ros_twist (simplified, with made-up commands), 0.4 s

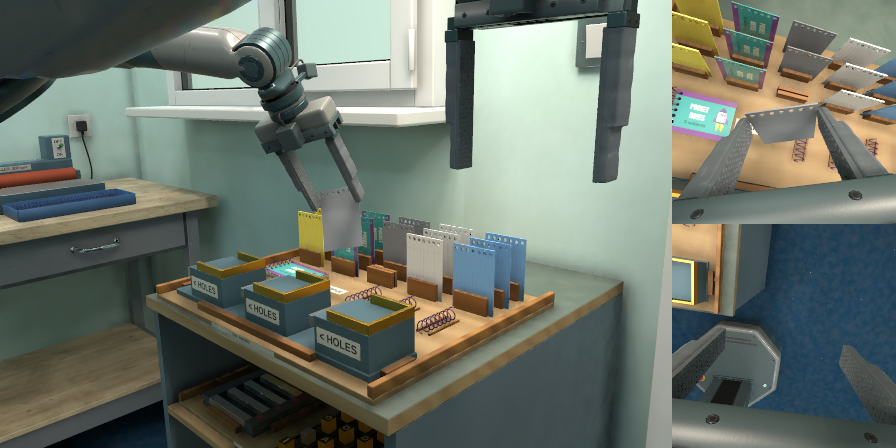R 528 -234 290, 0 0 -100, 0 -100 0, 128. L 713 213 178, 48 -6 -87, 32 -91 24, 73. Base. Camera 42 -500 360, 67 71 -23, 72 -69 -3

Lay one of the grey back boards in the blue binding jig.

right_twist: {linear: {x: 0.000, y: 0.001, z: 0.000}, angular: {x: 0.00, y: 0.00, z: 0.00}}
right_gripper: {position: 0.128}
left_twist: {linear: {x: -0.123, y: 0.125, z: -0.010}, angular: {x: -0.77, y: 0.77, z: 0.78}}
left_gripper: {position: 0.071}
cmd_vel: {linear: {x: 0.000, y: 0.000}, angular: {z: 0.000}}
